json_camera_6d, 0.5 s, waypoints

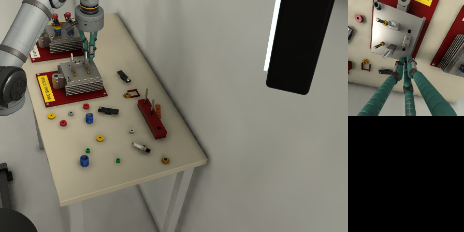R -325 -231 1404, -15 70 70, -98 -17 -4, 10. Base. Camera 1808, 15 -70 -70
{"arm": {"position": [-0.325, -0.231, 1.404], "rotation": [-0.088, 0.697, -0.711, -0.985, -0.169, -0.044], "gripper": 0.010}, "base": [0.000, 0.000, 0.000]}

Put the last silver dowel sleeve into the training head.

{"arm": {"position": [-0.326, -0.225, 1.411], "rotation": [-0.088, 0.697, -0.712, -0.985, -0.167, -0.042], "gripper": 0.000}, "base": [0.000, 0.000, 0.000]}
